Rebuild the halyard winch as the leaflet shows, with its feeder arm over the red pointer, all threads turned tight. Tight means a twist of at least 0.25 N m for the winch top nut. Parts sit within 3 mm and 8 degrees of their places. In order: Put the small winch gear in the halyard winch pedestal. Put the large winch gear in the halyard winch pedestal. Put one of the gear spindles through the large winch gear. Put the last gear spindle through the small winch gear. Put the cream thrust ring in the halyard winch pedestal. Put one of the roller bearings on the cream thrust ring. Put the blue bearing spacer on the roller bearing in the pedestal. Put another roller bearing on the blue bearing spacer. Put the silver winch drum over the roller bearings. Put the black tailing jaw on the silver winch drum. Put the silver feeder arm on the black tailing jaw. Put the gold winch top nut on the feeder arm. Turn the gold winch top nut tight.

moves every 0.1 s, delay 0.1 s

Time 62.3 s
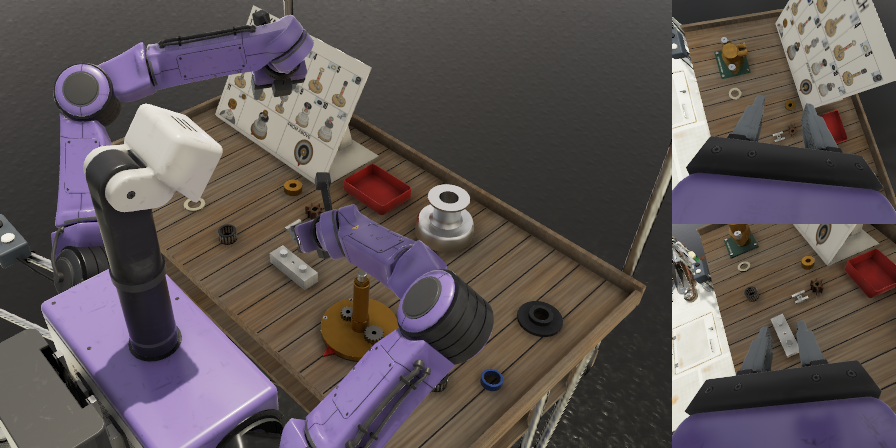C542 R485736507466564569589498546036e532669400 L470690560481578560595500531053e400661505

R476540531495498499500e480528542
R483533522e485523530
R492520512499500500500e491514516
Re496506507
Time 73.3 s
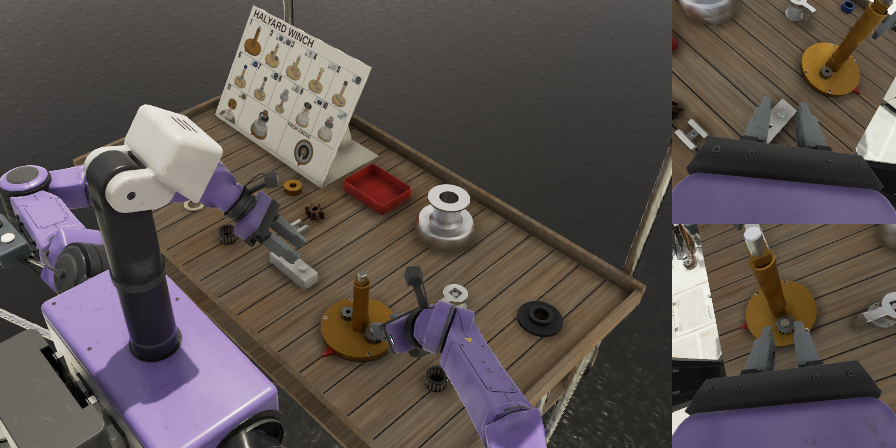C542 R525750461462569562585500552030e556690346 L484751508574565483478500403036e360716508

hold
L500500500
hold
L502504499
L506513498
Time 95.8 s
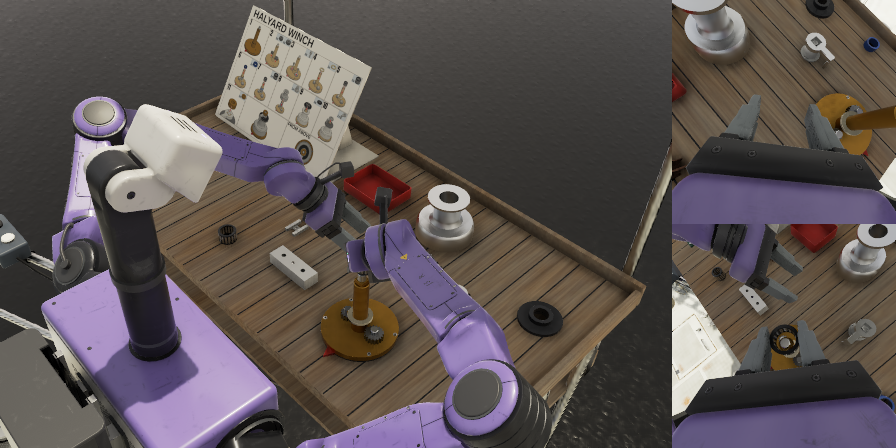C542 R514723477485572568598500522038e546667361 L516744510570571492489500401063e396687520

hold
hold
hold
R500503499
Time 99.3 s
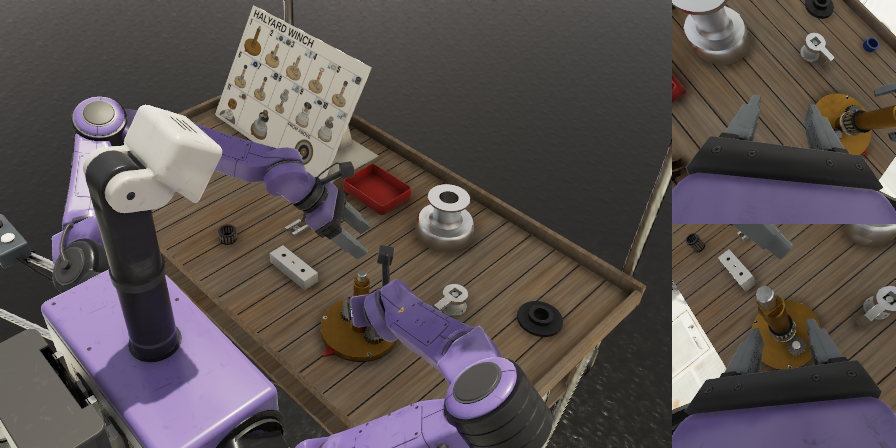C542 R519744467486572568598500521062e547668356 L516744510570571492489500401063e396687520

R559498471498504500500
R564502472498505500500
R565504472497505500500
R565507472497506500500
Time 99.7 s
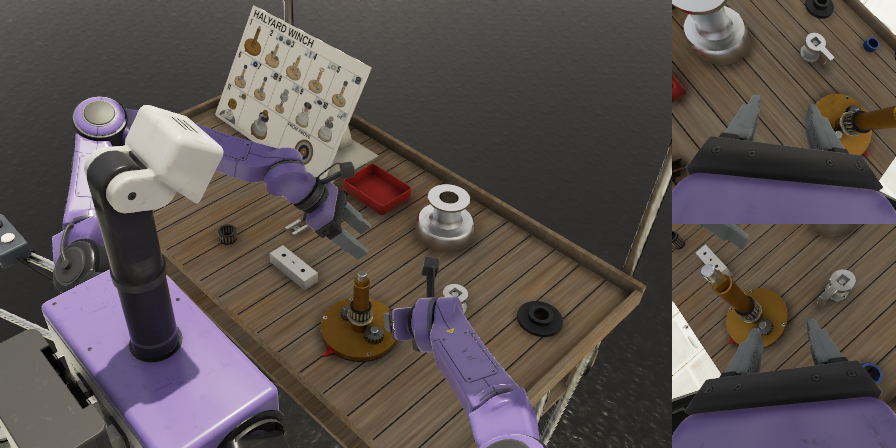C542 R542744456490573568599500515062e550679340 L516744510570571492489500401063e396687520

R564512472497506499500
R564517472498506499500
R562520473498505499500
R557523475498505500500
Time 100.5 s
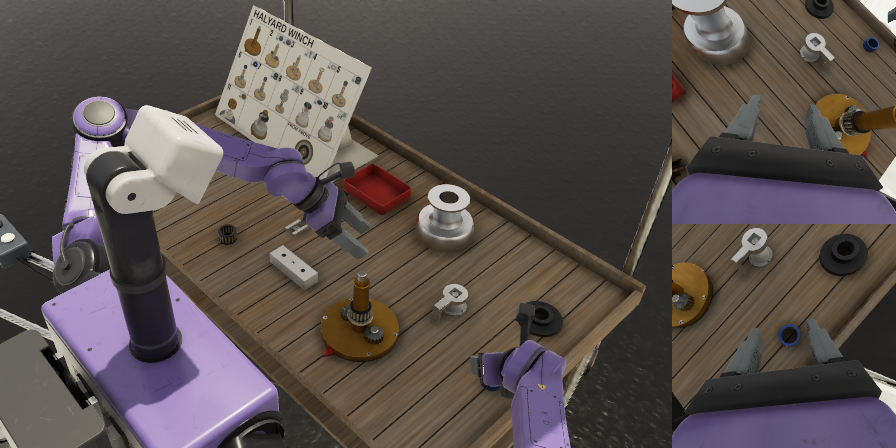C542 R572756445496575565600501506062e552692331 L516744510570571492489500401063e396687520

hold
hold
R499505503e501496504
R499512506e503496509
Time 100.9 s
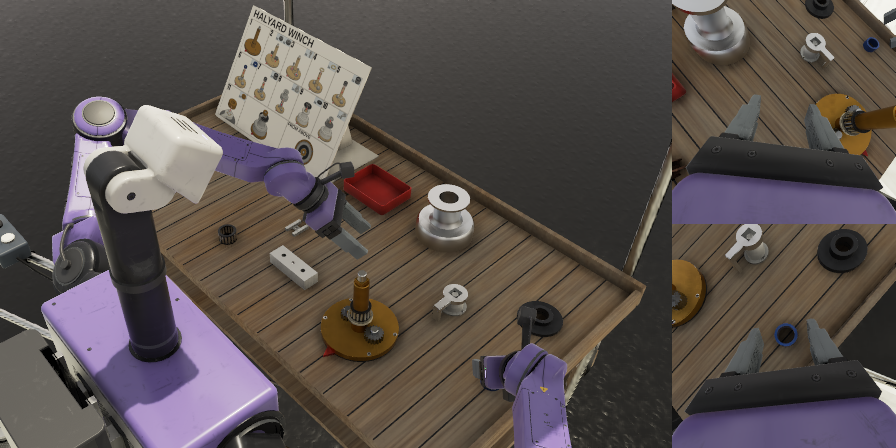C542 R573757445496575566600500506062e552692331 L516744510570571492489500401063e396687520

R499518508
R499521508
R500520506
R500517504
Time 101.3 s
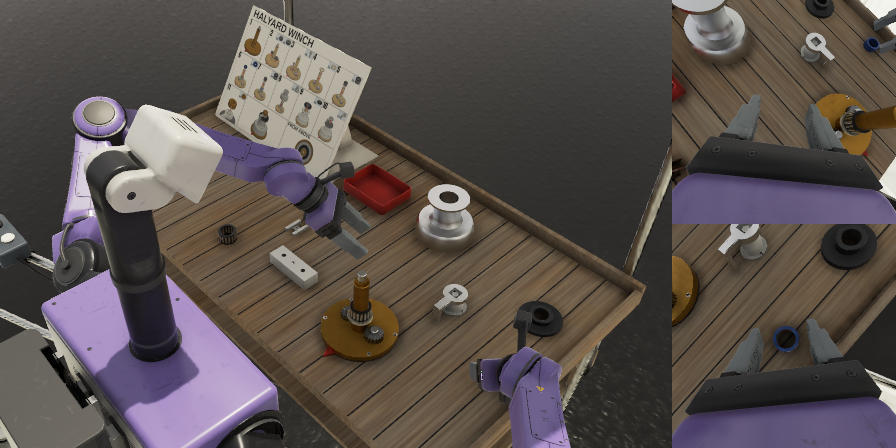C542 R572764448496576565600500506062e554692336 L516744510570571492489500401063e396687520

R500510502
hold
hold
R499500500500500500460
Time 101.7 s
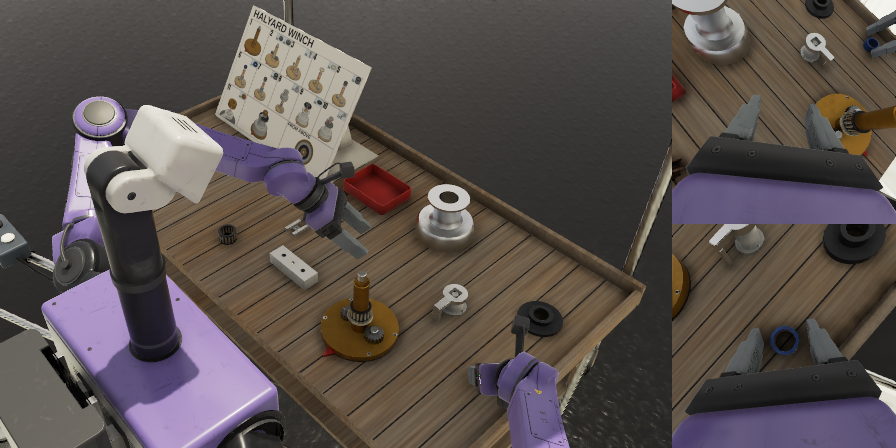C542 R572766448496575565600500506062e554693337 L516744510570571492489500401063e396687520

R499500500500500500460
R500500500500500500460
R500500500500500500490
R500500500500500500490
R500500500500500500490
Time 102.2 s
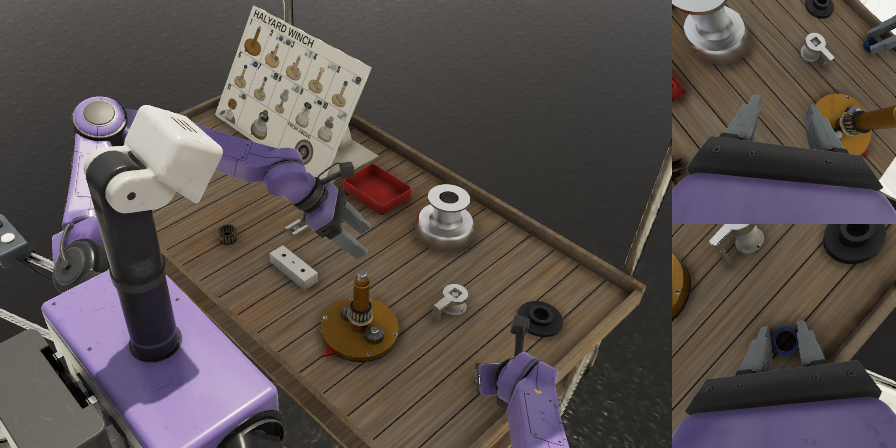C542 R572766448496575565600500506037e554693337 L516744510570571492489500401063e396687520

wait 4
R499490500
R496479502
R485467507500498500500
R473461513500497500500
R462458518500496500500
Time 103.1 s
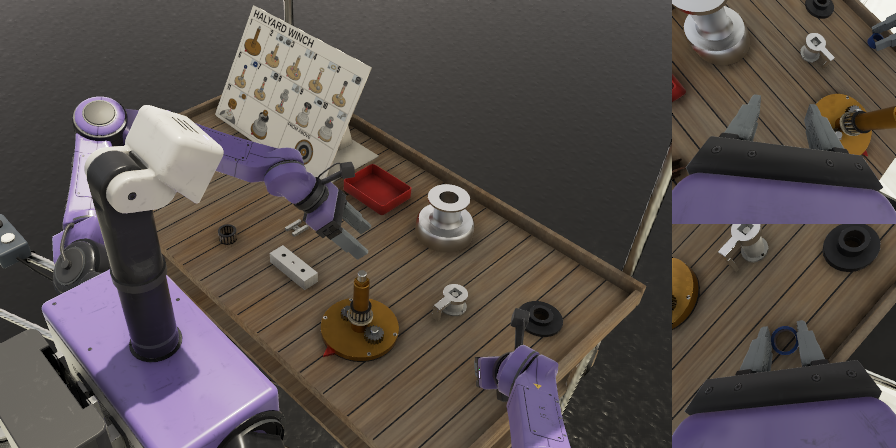C542 R568757450495575565600500507037e553689336 L517744510570571492489500401063e396687520

R457458521500495500500
R454458522500495500500
R453459522500495500500
R453460522500495500500
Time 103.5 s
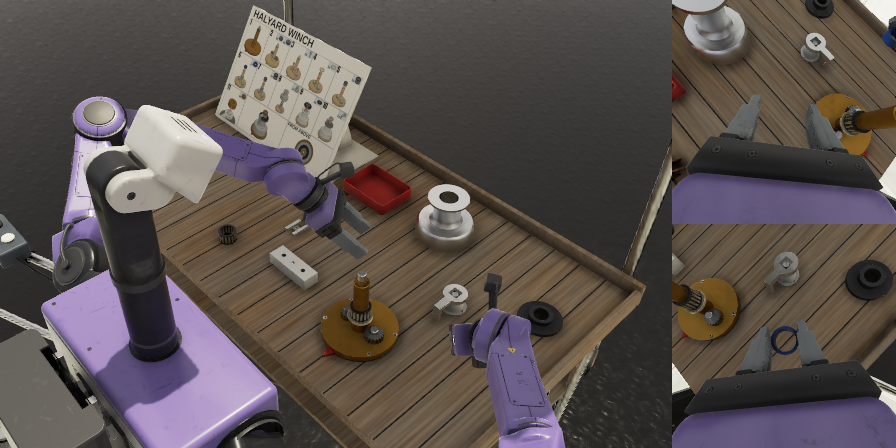C542 R554743457492576565599500512037e551681340 L516744510570571492489500401063e396687520

R451462522500495500500e492473519
R450464522500494500500e491473521
R448466523500494500500e489473523
R447469523500495501500e489475524
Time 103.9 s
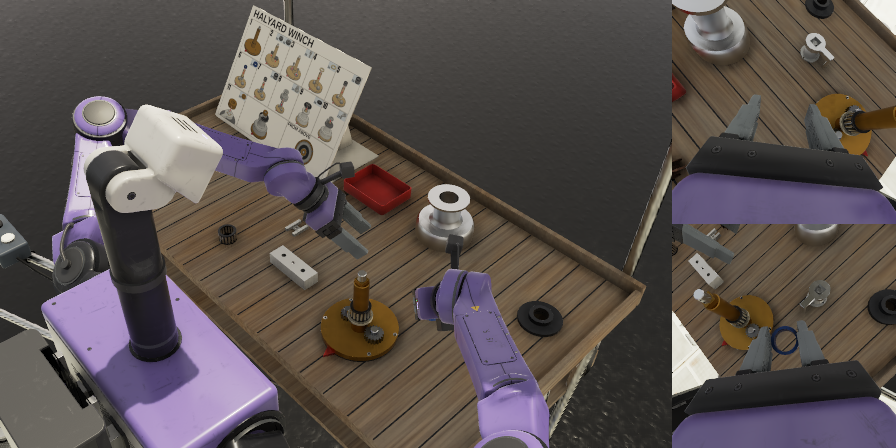C542 R537731464488576564598500519037e548672347 L516744510570571492489500401063e397687520

R446471523501495501500e488476526
R448477524501495501500
R452484525501495500500
R465497523500496500500
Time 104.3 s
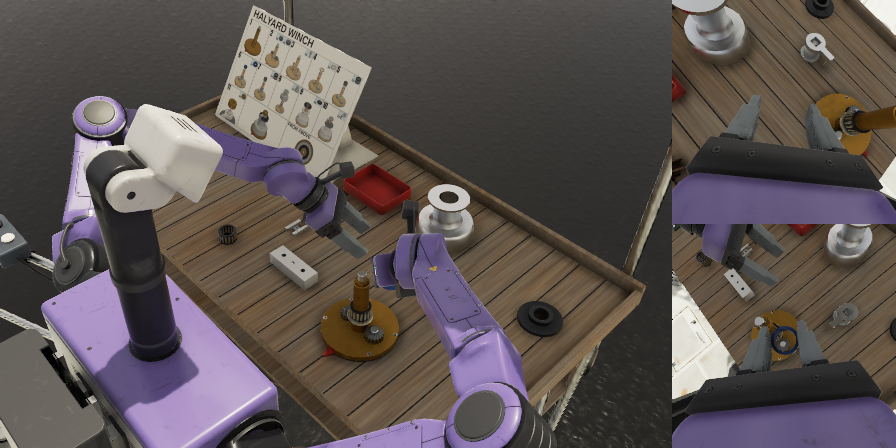C542 R521723471485576564597500523037e544664357 L516744510570571492489500401063e397686520

R478508518
R490510510
R497507504
hold
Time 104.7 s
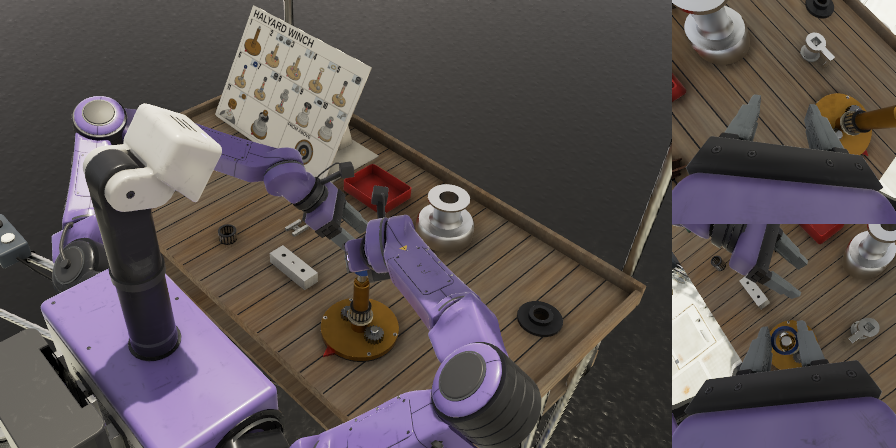C542 R513725477483576563597500526037e543662363 L516745510570571492489500401063e397686520

hold
hold
hold
R500504500
R500508499
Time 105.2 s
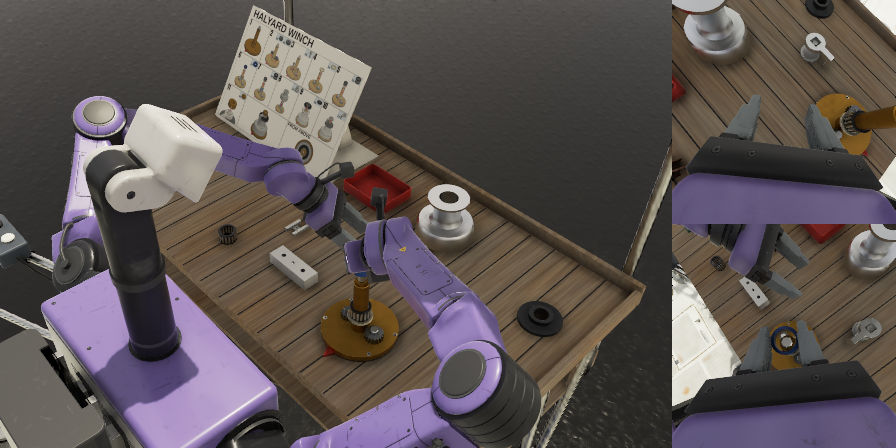C542 R513725477483576563597500526037e543663363 L516744510570571492489500401063e397686520

R500513499
R500515499
R500517500
R500517500
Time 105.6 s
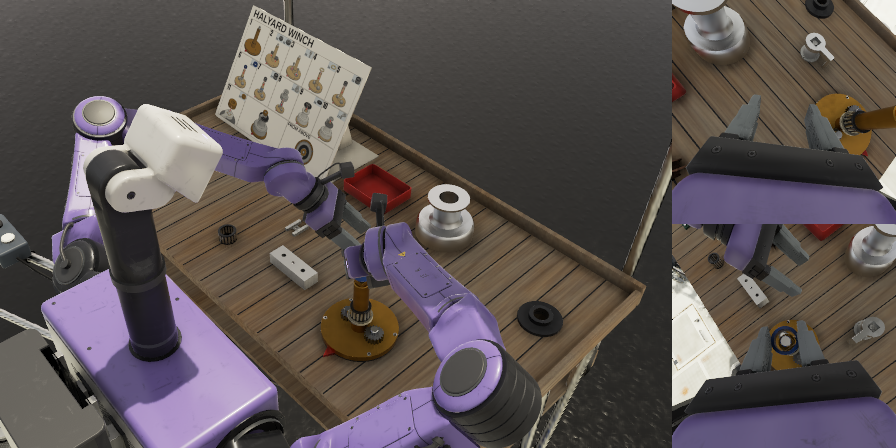C542 R514730477483576563597500526037e543663364 L516744510570571492489500401063e397686520

R500518500
R500520500
R500527500
R500532500e498500513
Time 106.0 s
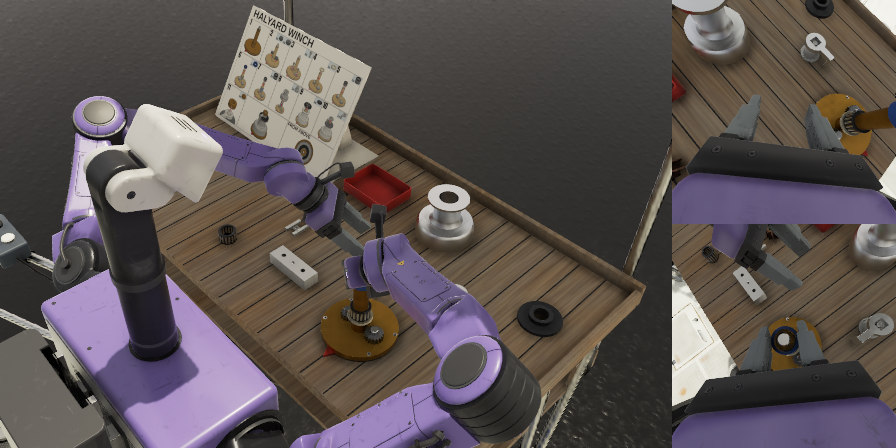C542 R514736477483576563597500526037e544664367 L516744510570571492489500401063e397686520

R500532500e496499514
R500527500e496498513
R500519500e497498510
R500513499e498499507
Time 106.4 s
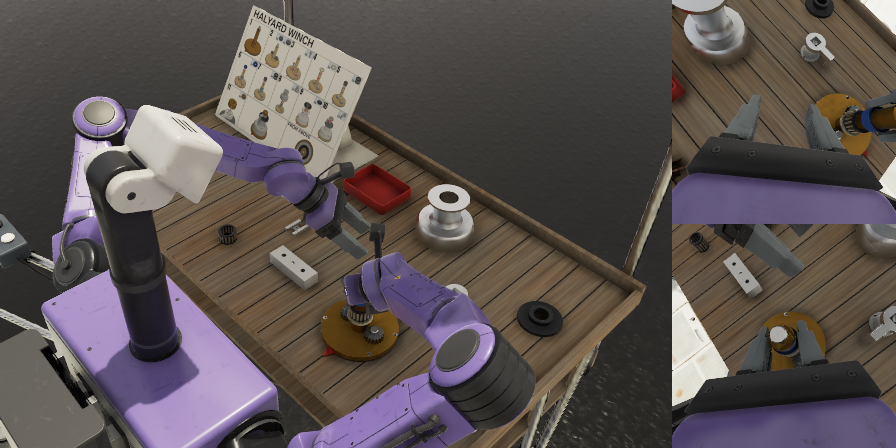C542 R513746477483576563597500526037e542663372 L516744510570571492489500401063e396687520

Re499500504
hold
R500500500
hold
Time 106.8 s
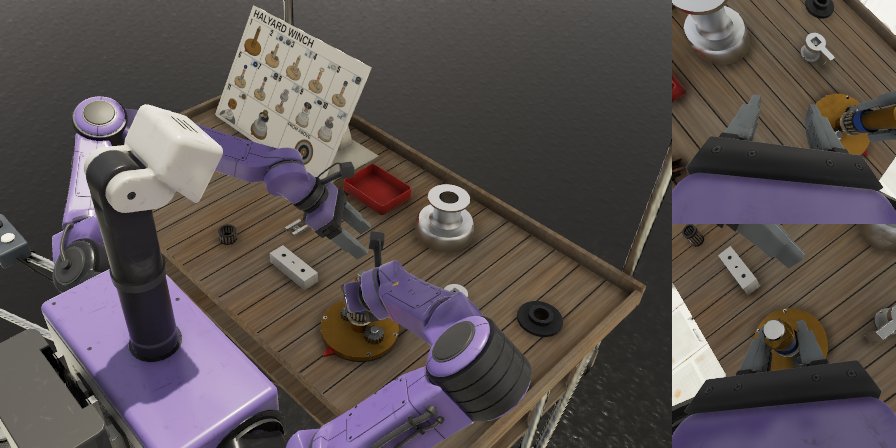C542 R514748477483576563597500526037e542663372 L516744510570571492489500401063e396687520

hold
R500502500
R500503500
hold
R500504500
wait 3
R500504500500500500517
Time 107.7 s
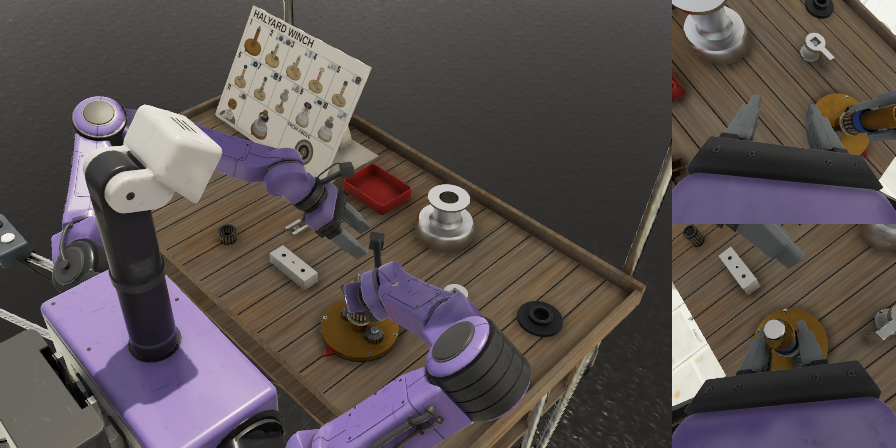C542 R513748477483575563597500526037e542663373 L516744510570571492489500401063e397687520

hold
hold
hold
hold
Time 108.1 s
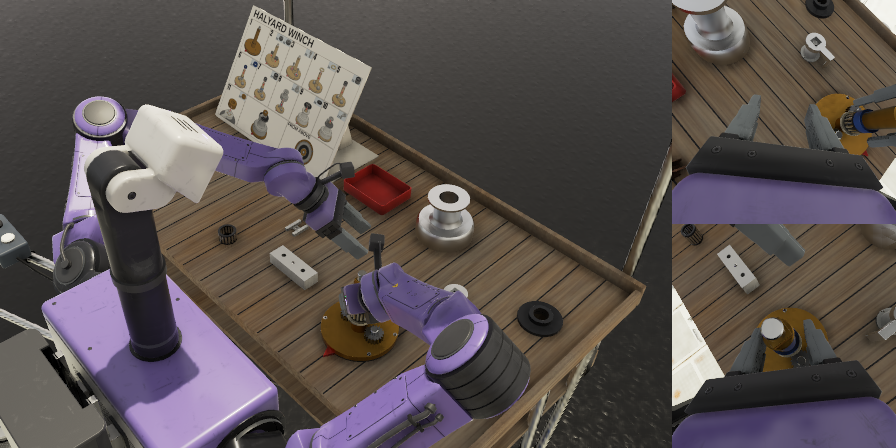C542 R514749477483575563597500526054e542663373 L516744510570571492489500401063e396687520

hold
hold
hold
R501492494 L489501505500498500500
R503483486 L476502510500496500500
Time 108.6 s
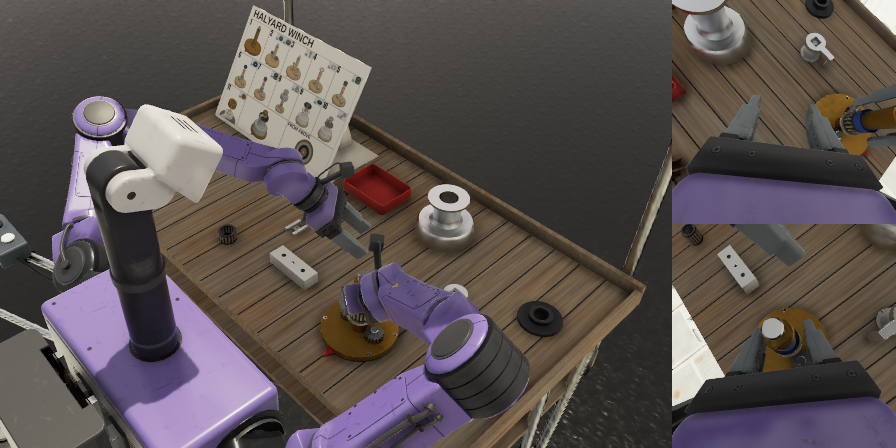C542 R514749476483575563597500526054e542663373 L516745510570571493490500401063e396687520

R506473477 L458503516500493500500
R509469471 L446504519500491500500
R521476468 L439504522500490501500
R534487466 L436505523500490501500
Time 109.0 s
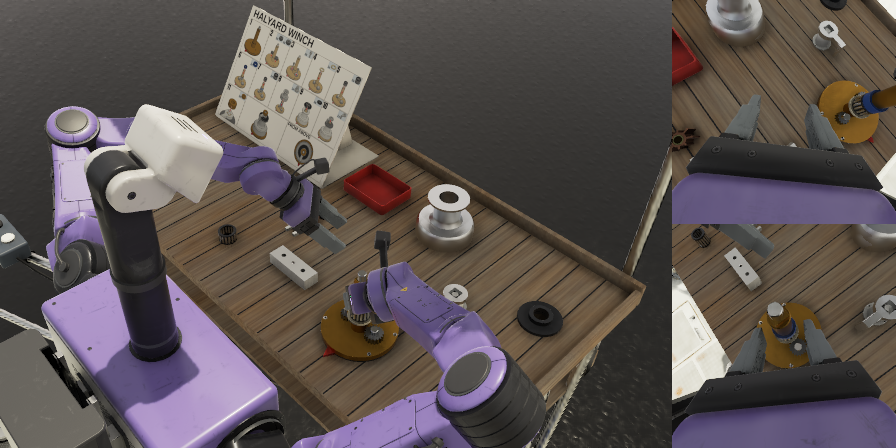C542 R517740468483575564597500526054e545665358 L500745516570571499499500400063e378694517

R546496464e512530447 L436506523500490501500
R550501463 L436507523500489501500
R548504464 L435507524500489501500e452578455
R543509468 L434506524500489501500
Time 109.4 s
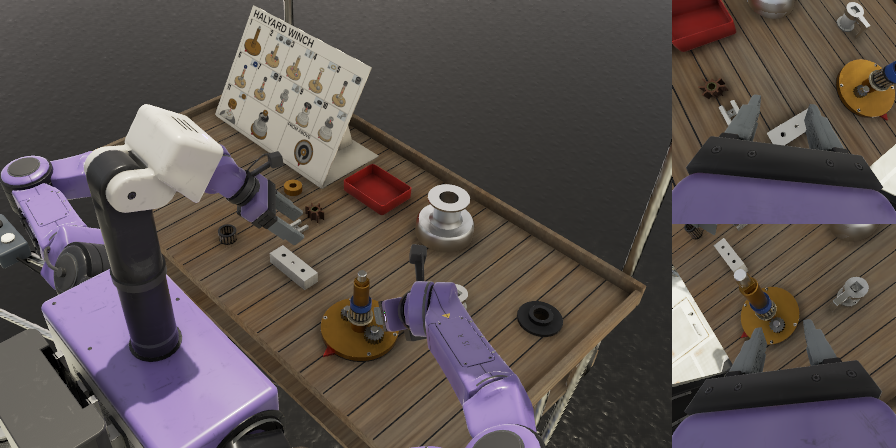C542 R532739456483575564597500526054e549676340 L478747524570571508511500401063e358719506

R533515476 L433506525500489502500
R521520485 L433506526500489502500
R511516493 L434507525499489502500
L438508524499490501500
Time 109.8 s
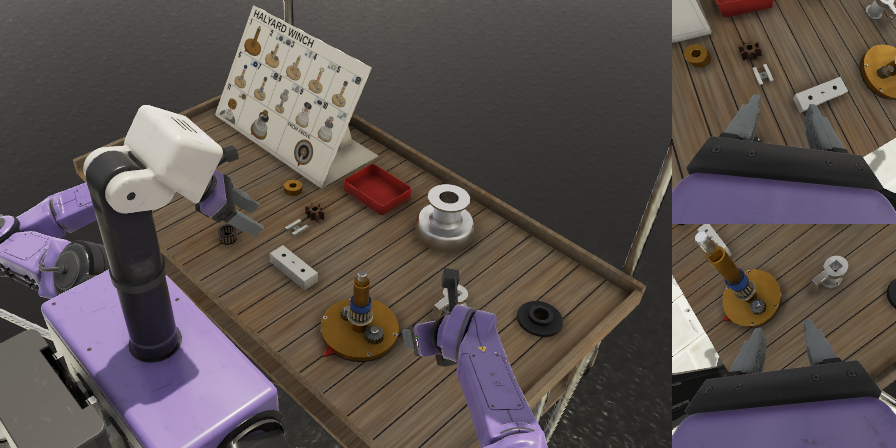C542 R541744450483575564596500526054e550683333 L454749533568572517525500403063e348736487

L453513519500492501500
L470517514500495501500
L486514508
L495508504
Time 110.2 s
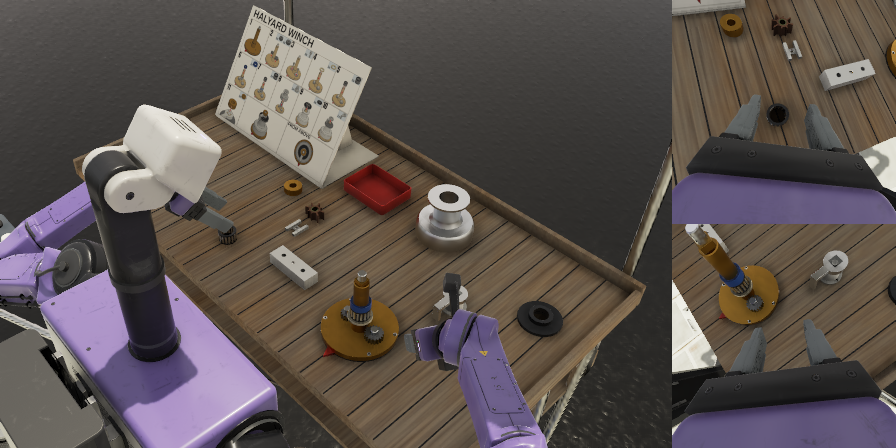C542 R541745450483575564597500526054e550683333 L444753537566572521530500405063e344741477

hold
hold
R499500500
L500500500
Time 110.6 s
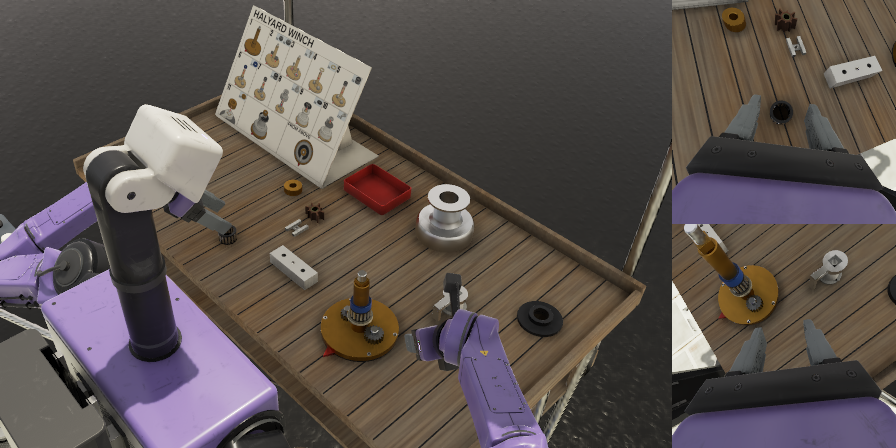C542 R541745450483575563597500526054e550683333 L443754537566572521530500405063e344740477

L502504501
L504511501
L506518502
L507523502
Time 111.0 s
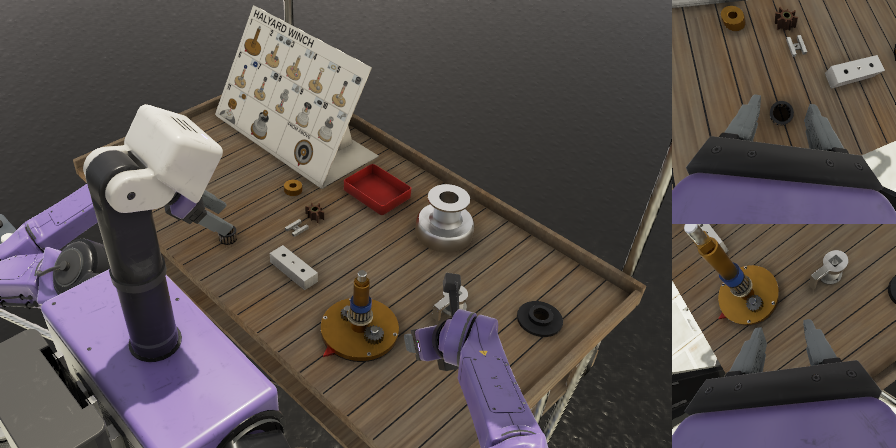C542 R541745450483575563597500526054e550683333 L445758538566572521530500405063e344741477

L507523502
L505521501
L503515500
hold
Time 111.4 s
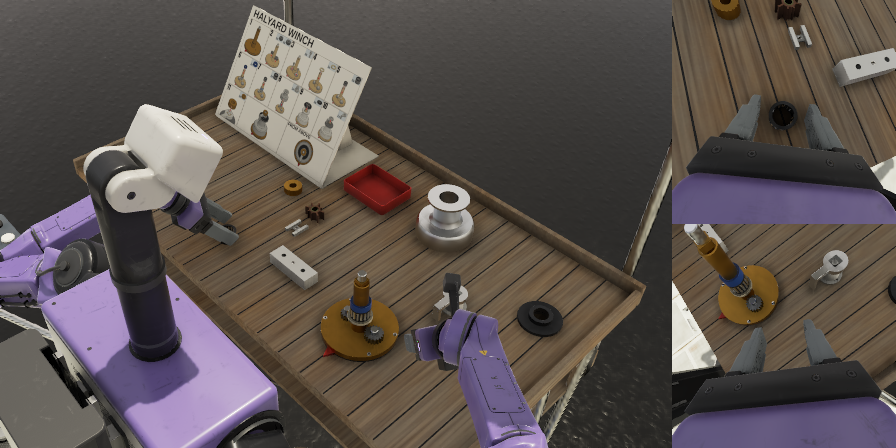C542 R541745450483575563597500526054e550683333 L446764538566572521530500405063e345741477

L501503500
hold
L500500500500500500460
L500500500500500500460
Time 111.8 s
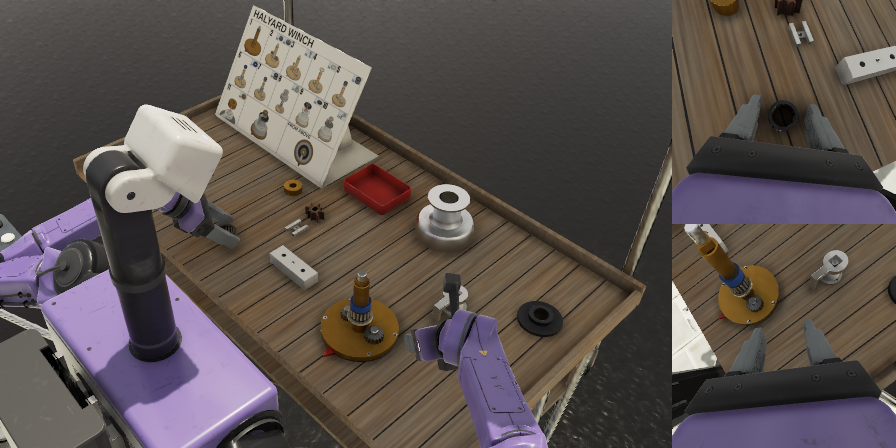C542 R541745450483575563597500526054e550683333 L447765538566572521530500405039e345741477

L500500500500500500460
L500500500500500500490
L500500500500500500490
L500500500500500500490
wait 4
L501489499
L505478497
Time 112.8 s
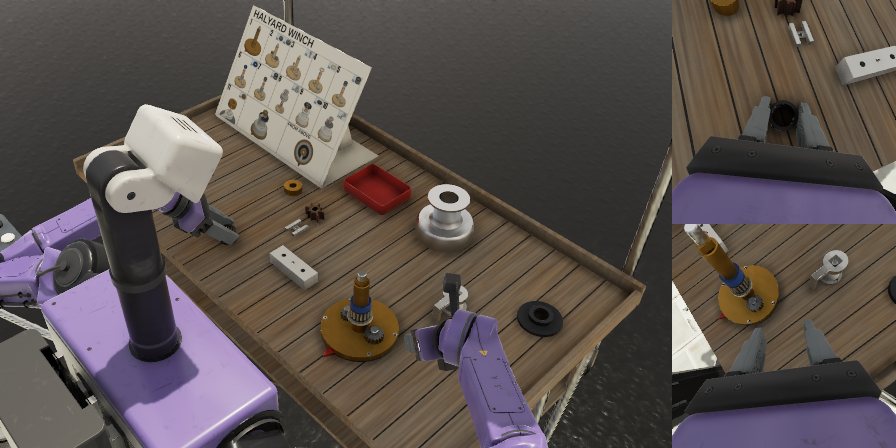C542 R541745450483575563597500526054e550683333 L447765538566572521530500405038e345741477

L518468491500502500500
L532465483500505500500
L544464477500507500500
L549465473500508500500
